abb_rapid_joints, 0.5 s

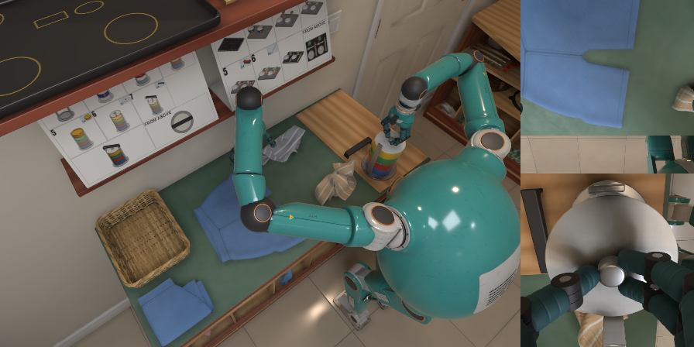R joints 115 67 -58 134 113 -97 -86, 331 -126 190, 1 -1 -100, -100 -5 -1, 13, tips 0 -15 143, 12 16 146, -12 16 146. L joints 113 87 -57 91 -74 115 -55, 484 368 288, -1 0 -100, 0 -100 0, 126, tips 0 75 145, 12 -74 147, -12 -74 147. Torso joints 399. Base. Camera -90 689 1148, 48 -29 -83, -55 -84 -3
T_ROB_R: MoveAbsJ [114.7,66.6,-57.7,134.4,112.7,-97.2,-86.1], vmax, fine, tool0;
T_ROB_R: g_MoveTo 13.1;
T_ROB_R: Set_thumb [0.0,-14.5,143.3];
T_ROB_R: Set_index [11.5,15.7,145.7];
T_ROB_R: Set_middle [-11.5,15.6,145.6];
T_ROB_L: MoveAbsJ [112.6,87.5,-56.6,90.6,-74.2,114.7,-55.2], vmax, fine, tool0;
T_ROB_L: g_MoveTo 126.1;
T_ROB_L: Set_thumb [0.0,75.1,145.4];
T_ROB_L: Set_index [11.5,-74.1,146.5];
T_ROB_L: Set_middle [-11.5,-74.1,146.5];
Set_torso [399.3];
Set_base [0.0,0.0,0.0];

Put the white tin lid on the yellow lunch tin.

T_ROB_R: MoveAbsJ [114.6,66.6,-57.8,134.5,112.5,-97.1,-86.0], vmax, fine, tool0;
T_ROB_R: g_MoveTo 35.6;
T_ROB_R: Set_thumb [0.0,-25.8,144.8];
T_ROB_R: Set_index [11.5,26.8,146.2];
T_ROB_R: Set_middle [-11.5,26.6,146.1];
Set_base [-0.2,0.1,0.0];
